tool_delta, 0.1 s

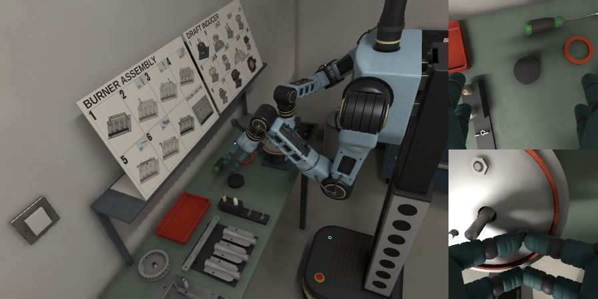R 171 791 1008, 7 100 -3, 42 0 91, 1, tips 19 -8 109, 19 9 109, -19 5 108, -19 -6 108. L -30 691 835, -38 87 33, 65 0 76, 112, tips 19 66 131, 19 -66 131, -19 -66 131, -19 66 132. Base. Camera 876, -8 62 78, 99 13 0

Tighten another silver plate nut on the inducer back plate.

R502509501496500445506t500497500i500504500m500503500r500497500 L500500500500500500500t500500500i500500500m500500500r500500500
